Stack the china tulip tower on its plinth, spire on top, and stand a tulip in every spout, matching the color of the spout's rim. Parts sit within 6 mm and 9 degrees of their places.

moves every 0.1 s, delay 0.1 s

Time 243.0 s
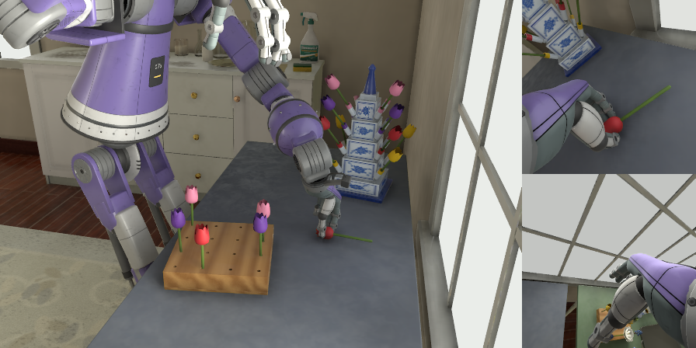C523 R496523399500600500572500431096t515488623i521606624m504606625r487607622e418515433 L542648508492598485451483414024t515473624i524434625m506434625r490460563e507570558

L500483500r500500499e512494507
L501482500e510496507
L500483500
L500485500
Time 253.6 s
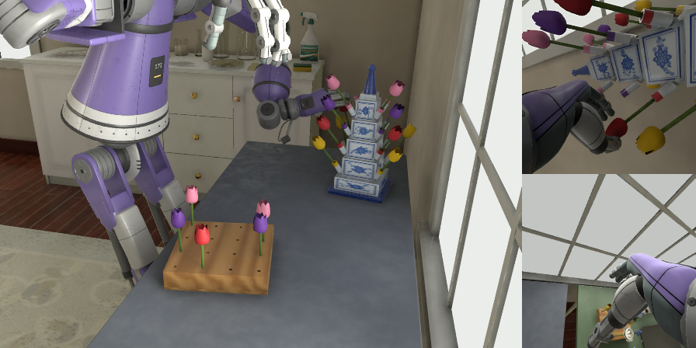C523 R496523399500600500572500431096t515488623i521606624m504606625r487607622e418515433 L564598610581511558446554565037t515479624i523427626m506427625r490460566e512549646

L476479499497504502500
L472485492494506505500
L473499483491509507500
L476510477490512509500
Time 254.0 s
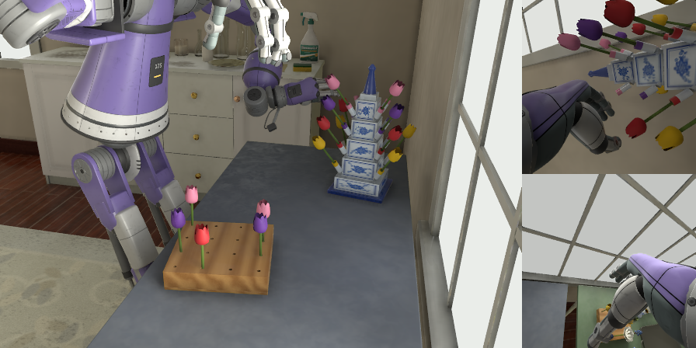C523 R496523399500600499572499431096t515488623i521606624m504606625r487607622e418515433 L554592608584519552448555565037t515479624i523427626m506427625r490460566e510544652

L478514475489513510500
L479515475489512510500
L479515475489512509500
L480514476489512509500e501505497
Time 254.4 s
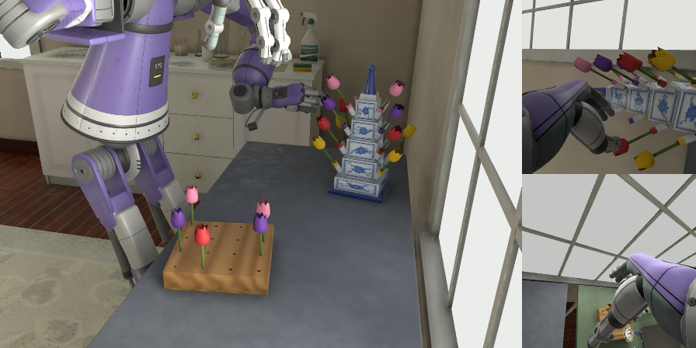C523 R496523399500600499572500431096t515488623i521606624m504606625r487607622e418515433 L544599596587538532451559565037t515479624i523427626m506427625r490460566e509545652

L481514476489512510500e502503497
L481514476490512510500
L481514477490512510500
L480514476489512510500
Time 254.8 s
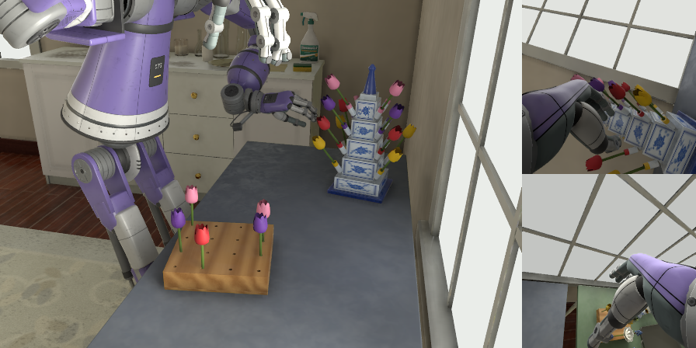C523 R496523399500600499572499431096t515488623i521606624m504606625r487607622e418515433 L536605585584553509454562564037t515479624i523427626m506427625r490460566e509548651

L480514475489512510500
L479514471490513510500
L479513469491513510500
L477513465491513511500e506511488
